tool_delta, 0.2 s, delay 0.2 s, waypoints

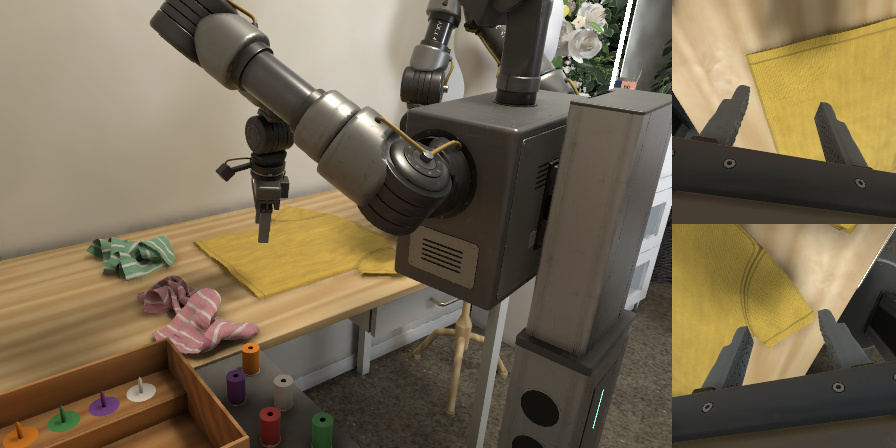R 176 467 1220, -5 99 9, 94 8 -33, 64. L -136 461 1072, -10 99 13, -20 -15 97, 64. Base. Camera 1392, 1 39 92, 100 -4 0

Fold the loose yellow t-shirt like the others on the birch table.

R476500529503500466497 L489488533497501538497 B500500500
